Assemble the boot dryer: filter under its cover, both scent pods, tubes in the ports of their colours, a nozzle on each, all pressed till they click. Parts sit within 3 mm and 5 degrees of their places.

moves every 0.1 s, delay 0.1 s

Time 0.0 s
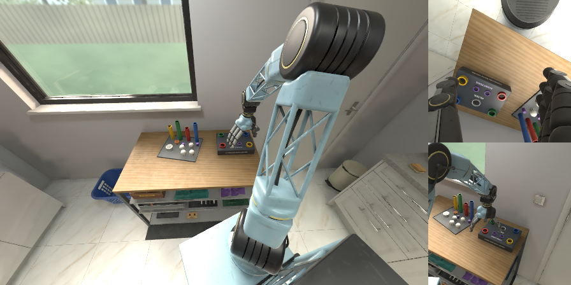C544 R549653420500600499409500458152t500408676i530590678m500590678r470590678e551513329

hold
B500500503
B500500511
B500500522
R499500500 B500500534
R498500500 B500500545
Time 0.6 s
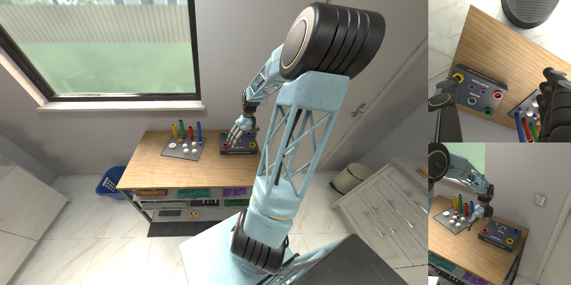C544 R549653420500600499409500458152t500408676i530590678m500590678r470590678e551513329

B500500554
B500500561
B500500567
B500500572
R499500500 B500500575
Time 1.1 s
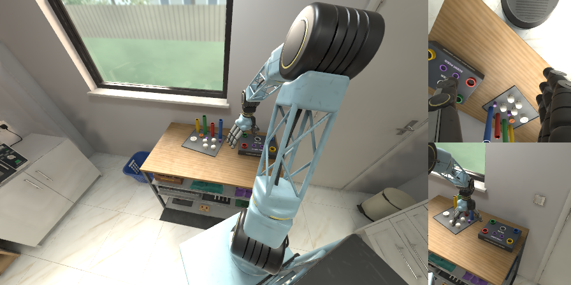C544 R548653420500600499409500458152t500408676i530590678m500590678r470590678e551513329

B500500577
B500500576
B500500573
B500500569
B500500564
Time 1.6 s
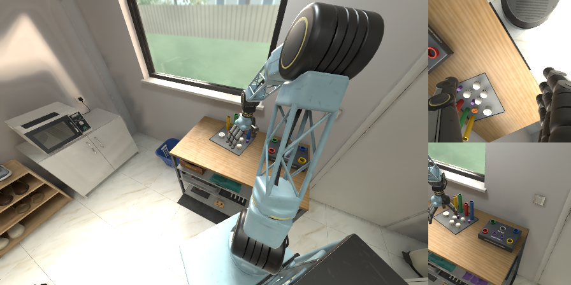C544 R548653420500600499409500458152t500408676i530590678m500590678r470590678e551513329

B500500557
B500500548
R501499500 B500500538
B500500527
R501500500 B500500515
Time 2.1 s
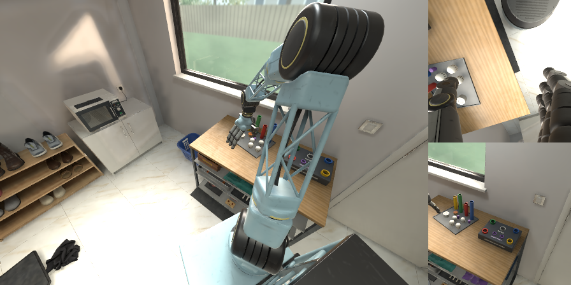C544 R548653421500600499409500458152t500408676i530590678m500590678r470590678e551513329

R502500500 B502500505
B511500500
B525500499
B539500499
B550500499
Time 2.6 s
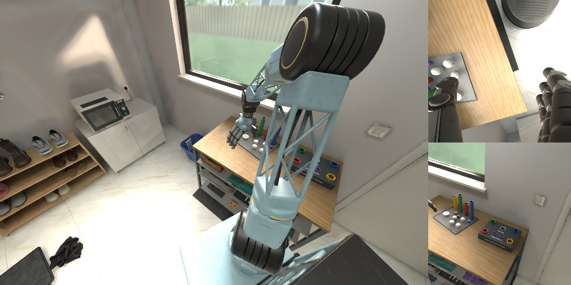C544 R548653421500600500409500458152t500408676i530590678m500590678r470590678e551513329

R500501500 B557500499
B561500499
B560500499
B556500499
B547500500
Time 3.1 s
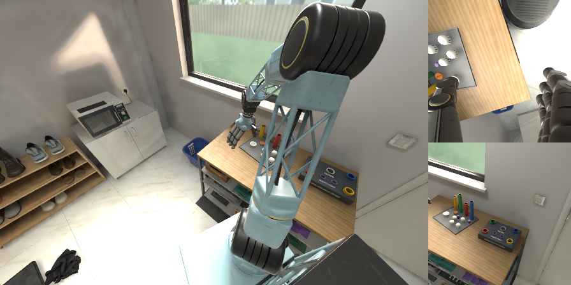C544 R549653420500600499409500458152t500408676i530590678m500590678r470590678e551513329

B536500500
B521500500
B508500499
B501500495
B500500487
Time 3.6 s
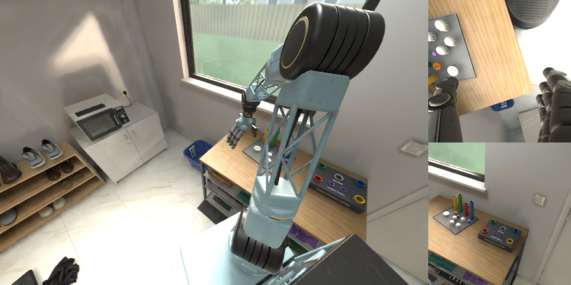C544 R549653420500600499409500458152t500408676i530590678m500590678r470590678e551513329

B500500478
R501500501 B500500469
B500500461
B500500454
R501500500 B500500447
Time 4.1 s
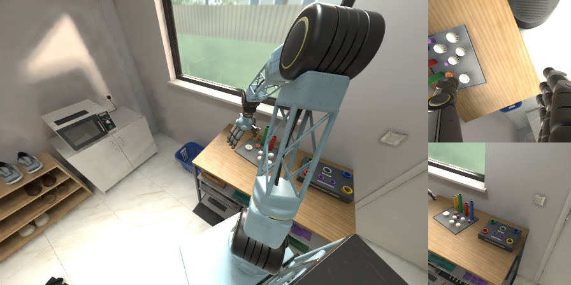C544 R549653420500600499409500458152t500408676i530590678m500590678r470590678e551513329

B499500441
B499500435
B500500431
B500500427
B500500424
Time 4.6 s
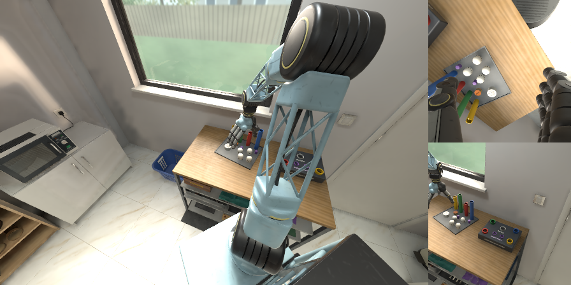C544 R549653420500600499409500458152t500408676i530590678m500590678r470590678e551513329

R501500499 B500500421
B502500419
B502500419
B501500420
B500500421
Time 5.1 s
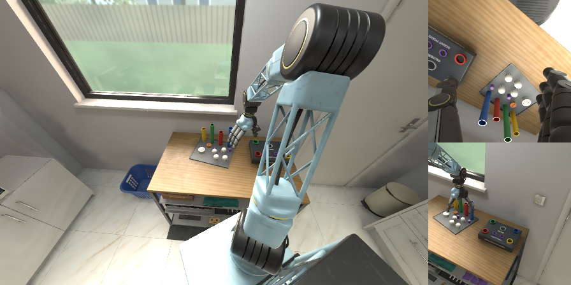C544 R551652421500600499409500458152t500408676i530590678m500590678r470590678e555514331

B500500423
B500500426
B501500430
B500500434
B499500440
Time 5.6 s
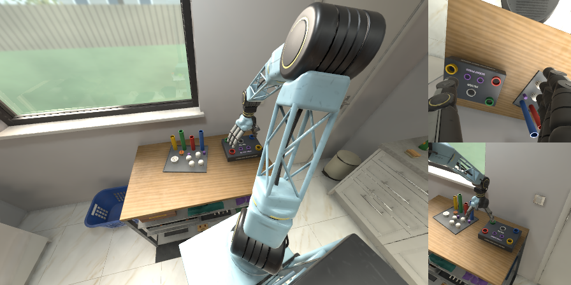C544 R549653420500600499409500458152t500408676i530590678m500590678r470590678e551513329

B499500446
B499500452
R498500500 B499500459
B499500467
B500500476
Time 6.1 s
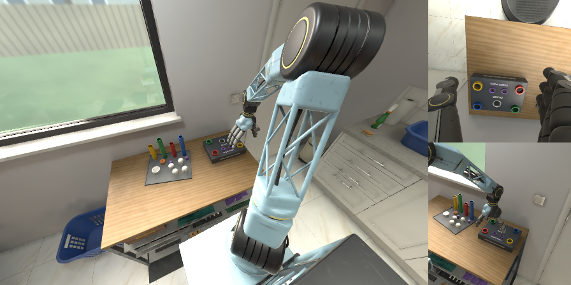C544 R549653420500600499409500458152t500408676i530590678m500590678r470590678e551513329

R499499500 B500500484
R498499500 B500500492
hold
R499500500
hold
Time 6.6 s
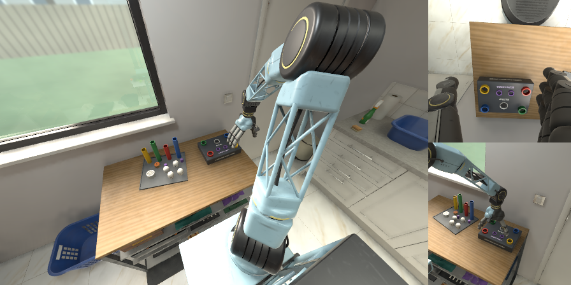C544 R549653420500600499409500458152t500408676i530590678m500590678r470590678e551513329

hold
hold
Ri500504499r500504499
Ri500514494r500514494
Ri500522488r500522488
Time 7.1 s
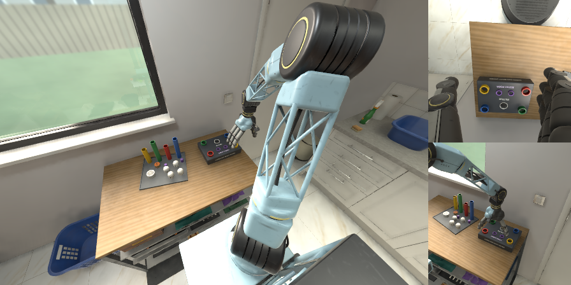C544 R549653420500600499409500458152t500408676i530595677m500590678r470595677e551513329

Ri500520488r500520488
Ri500516489r500516489
Ri500514489r500514489
Ri500511491r500511491
Ri500507494r500507494
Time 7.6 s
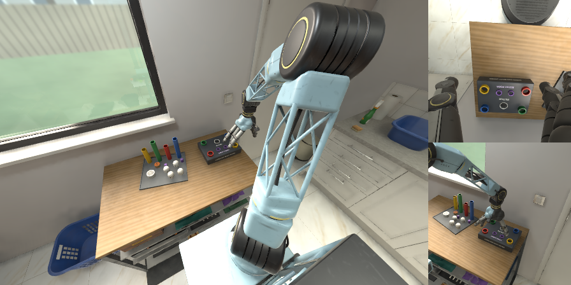C544 R549653420500600499409500458152t500407676i530622659m500590678r470622659e551513329

Rt500501500
R500493500t500504500m500496500
R499485500t500507500m500493500
R491485500t500510500m500490500
R480493500t500511500m500490500
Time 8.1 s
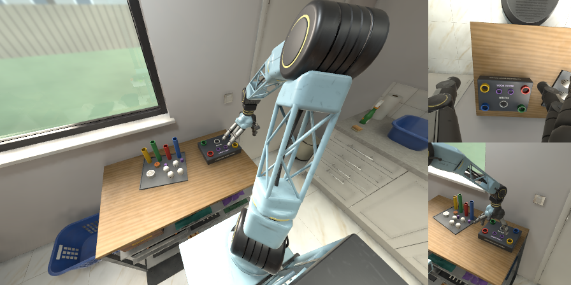C544 R547648421500600499409500458145t500414676i530625657m500583679r470625657e549512327

R467504501501500501500t500510499m500490499
R456513501t500508499m500490499
R451518501502500501500t500506500m500490500
R450520502502500501500t500506500m500489500
R451521501502500502500t500507500m500489500
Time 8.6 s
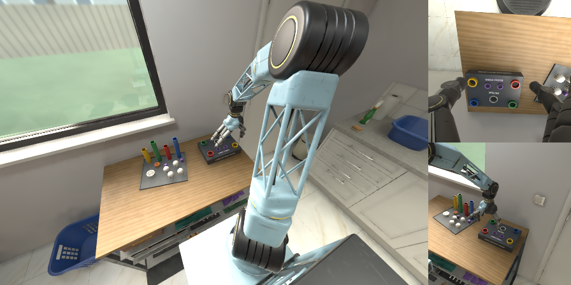C544 R525655421499600502409500458117t500426676i530625657m500566678r470625657e544514331

R451520501t500508500m500488500
R451520501502499502500t500508500m500489500
R450520501t500508500m500489500
R451520501502500502500t500508500m500489500
R451520502502500502500t500509500m500488500
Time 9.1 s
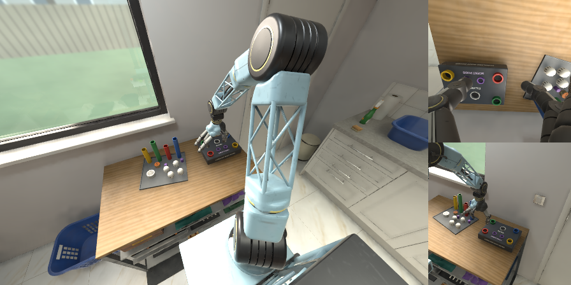C544 R499666422497600504410499457089t500437676i530625657m500549678r470625657e536518341

R451520501502500502500t500509500m500488500
R451519501t500510500m500495500
R451520501502499502500t500509500m500495500
R451520501t500509500
R451520501502500502500t500510500
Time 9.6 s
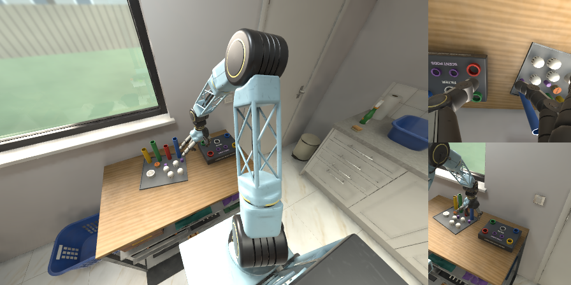C544 R473676423495600507410498457066t500450676i530625657m500539678r470625657e523525352

R451519501502500502500t500511500
R451519501502500502500t500505499i500498502m500490498r500498502
R451520501t500501500i500500501m500499500r500500501
R451520501502500501500t500502499
R451520501502499502500t500503500m500505501
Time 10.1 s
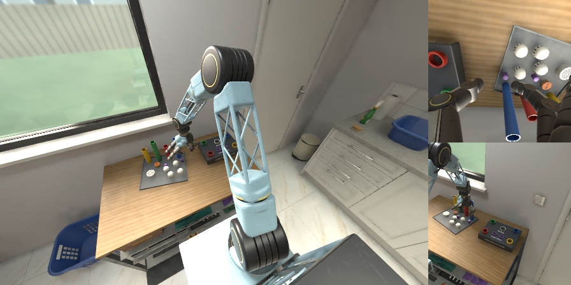C544 R447687424493599509410498457054t500457676i530625657m500535678r470625657e506534359

R451519501502499502500
R452520501502500502500i500501499m500501500r500501499
R451520501502500502500
R451520500502500502500
R451520501503500501500
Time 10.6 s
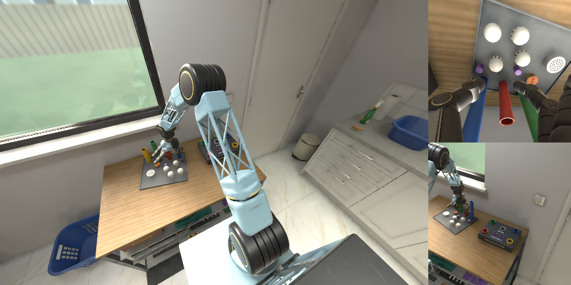C544 R421698425490599512410496457053t500460676i530623658m500537678r470623658e489546364

R451520501503500501500i500502498r500502498
R451520501
R453520502502500502500
R459519502
R466518500502499502500
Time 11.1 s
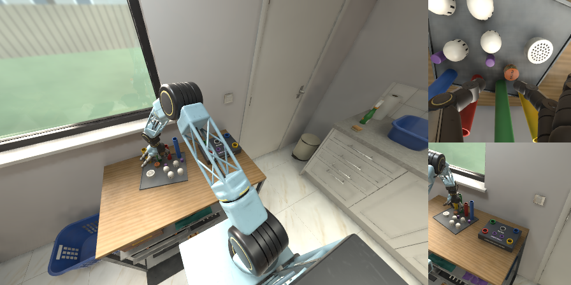C544 R396708426489598515410496457053t500460676i530623659m500537678r470623659e471560365

R479517500
R492516500
R500511501
hold
hold
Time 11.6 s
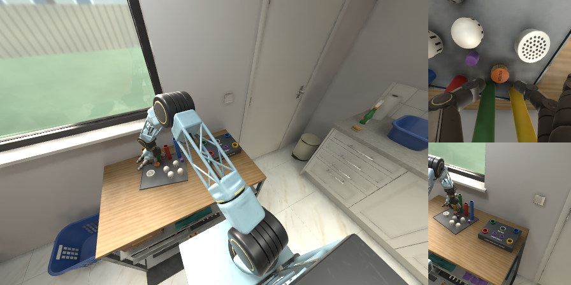C544 R391715426488598516410496456053t500460676i530623659m500537678r470623659e466566366

hold
hold
hold
hold
R501499501
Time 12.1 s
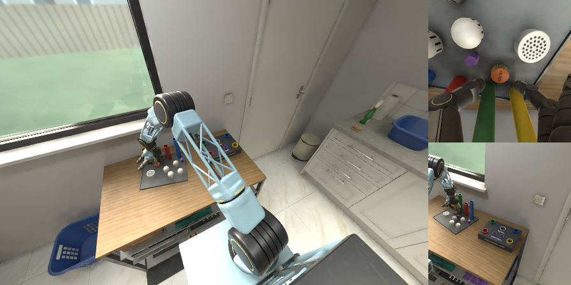C544 R391715426488598516410496456053t500460676i530623659m500537678r470623659e466566366

hold
hold
hold
R499506500
R498511500500501500500
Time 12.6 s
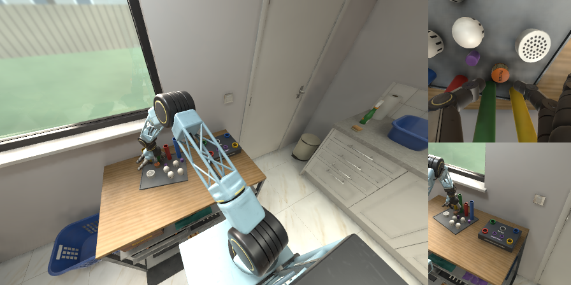C544 R391716427488598516410496456053t500460676i530623659m500537678r470623659e466566367

R498517500
R498519499
R499517499
R499510500
R500504500
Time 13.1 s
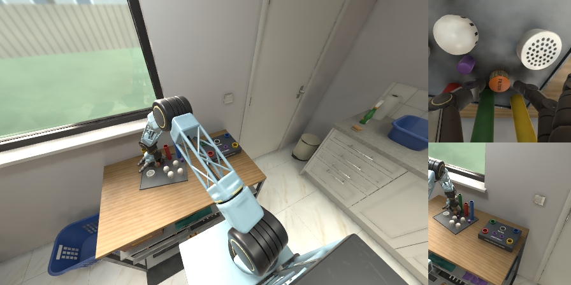C544 R390724426488598516410496457053t500460676i530623659m500537678r470623659e463572368

hold
hold
R501501500t500502500i500502498m500498500r500502498
R501502500t500505500m500495500
hold
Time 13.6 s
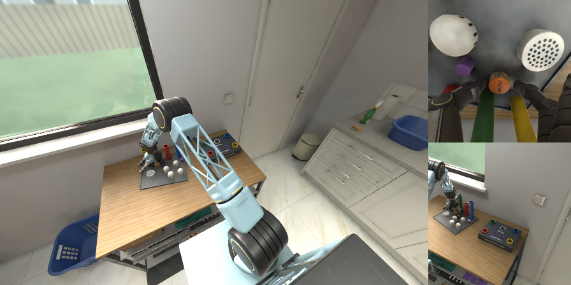C544 R390725426488598516410496457050t500462676i530622659m500535678r470622659e463572368

Rt500505500m500495500
Rt500505500m500495500
Rt500505500m500495500
Rt500505500m500495500
R500499500t500502499m500497499
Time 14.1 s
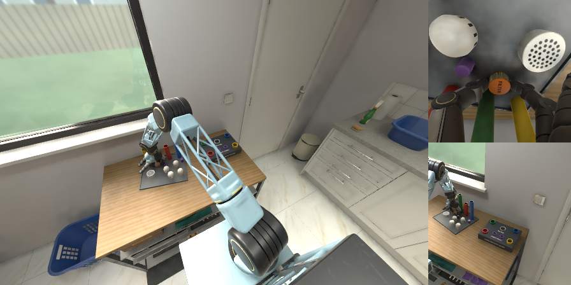C544 R390725427488598516410496457039t500468676i530622660m500530678r470622660e463573368

R500491500t500505498i500500499m500491497r500500499
R501480500t500508497i500496503m500486495r500496503
R502468499t500509498i500493506m500485496r500493506
R503461497t500510498i500493505r500493505
R508455493i500495503r500495503
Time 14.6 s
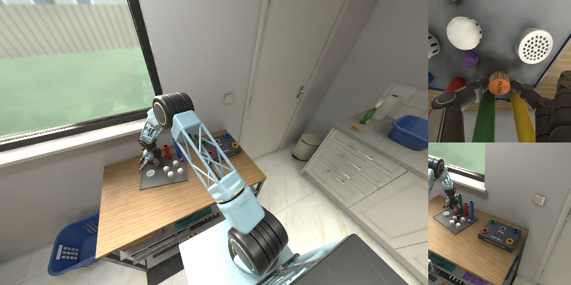C544 R391713426488598516410496457037t500468676i530613667m500528678r470613667e467564365

R515454488i500496503r500496503
R529465482i500493504r500493504
R541480480499499499500
R549490490499497499500i500496502r500496502
R552494505499495500500i500495502r500495502
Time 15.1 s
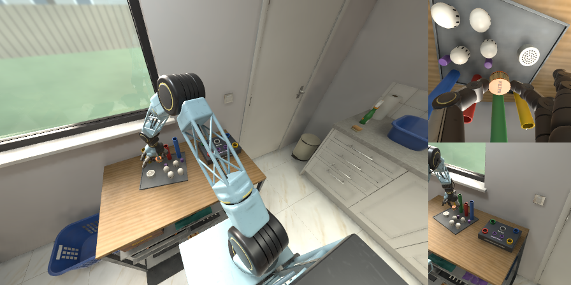C544 R407697419488598516411496455037t500469676i530604672m500529678r470604672e480546359

R553496517500494500500i500494503r500494503
R552497524500494499500
R549496526499493499500i500494503r500494503
R549497528499493500500
R550498529500494500500
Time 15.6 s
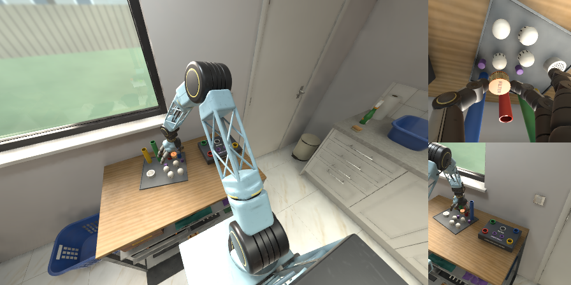C544 R434695430486598514417496445037t500469676i530596676m500529678r470596676e502542366

R549497528500494500500
R547497528500493500500
R549497529500494500500
R549497529500494500500
R548496528500494500500
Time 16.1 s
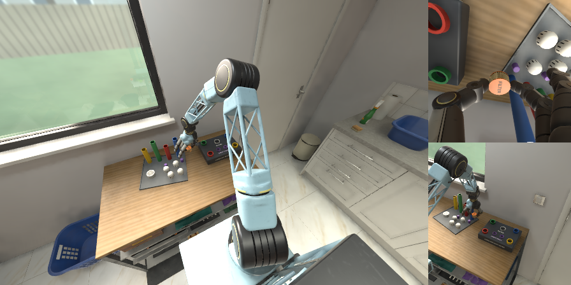C544 R459694444484598513424496435037t500469676i530595676m500529678r470595676e524544374

R548497528500493500500
R549497529500493500500
R548497529500494500500
R547497530500495500500
R546499530500495500500
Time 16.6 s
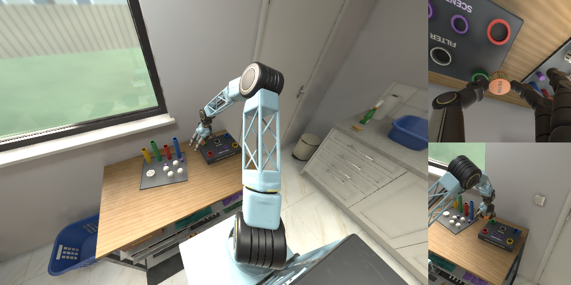C544 R485692459483598510432496427037t500469676i530595676m500529678r470595676e546550378

R546500532500495500500
R544502534500496500500
R541504535
R532507532
R524510526
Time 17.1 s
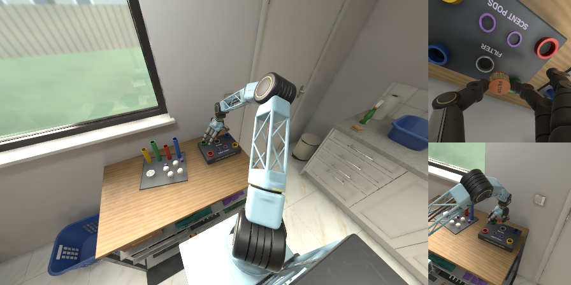C544 R506693477482598509437495423037t500469676i530595676m500529678r470595676e560561384

R514513516501500499500
R505514506
R500509501
hold
hold
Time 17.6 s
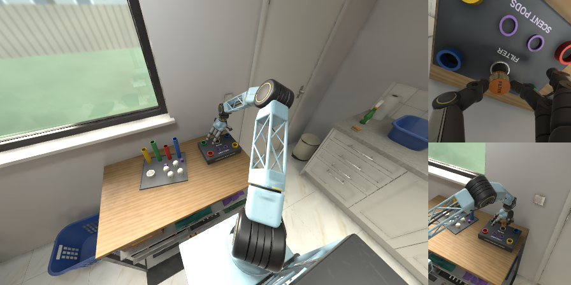C544 R510699481482598509437496423037t500469676i530595676m500529678r470595676e561566386

R500500499
hold
hold
hold
R499500499
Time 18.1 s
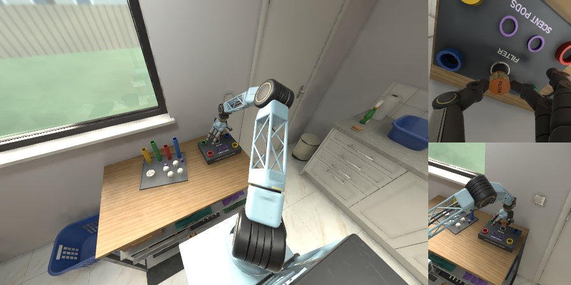C544 R510699481482598509437496423037t500469676i530595676m500529678r470595676e561566386

hold
hold
hold
R500501500
R500504500
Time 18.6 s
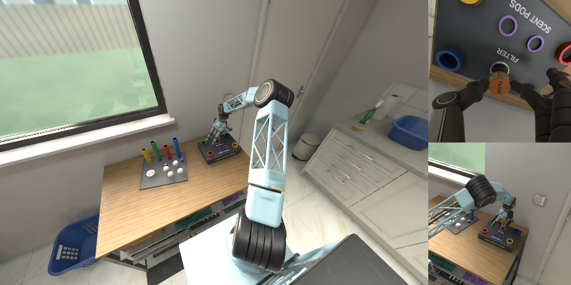C544 R510699481482598510437496423037t500469676i530595676m500529678r470595676e561566386

R499505500
R499506500
R499505500
R500506500
R500505500
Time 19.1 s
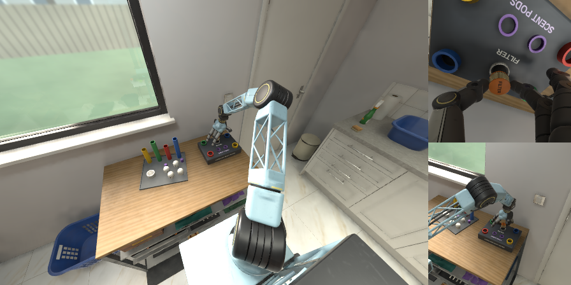C544 R510702481482598509437496423037t500469676i530595676m500529678r470595676e560568387

R499505500
R499505500
R499505500
R499505500
R499505500
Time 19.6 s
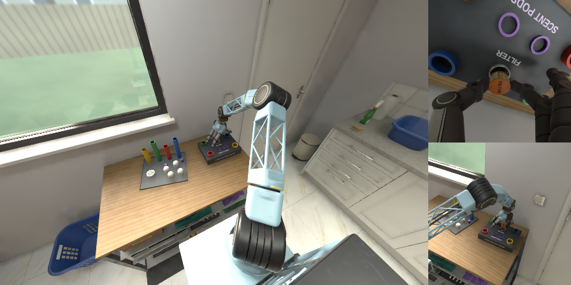C544 R509705481482598509437496423037t500469676i530595676m500529678r470595676e560569388

R499506500
R499506500
R499505500
R500505500
R500505500
